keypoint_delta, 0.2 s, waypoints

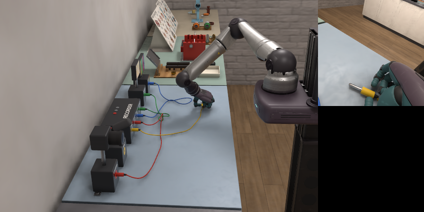R 194 859 1808, -4 94 34, 99 0 12, 12, tips 18 28 107, 17 66 108, 6 44 74, -10 40 66, -21 40 59. Base. Camera 864, -2 42 91, 100 4 0

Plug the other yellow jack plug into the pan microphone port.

R500511501499499501499499501t500500500i500500500m500500499r500500500l500500500 B501500500
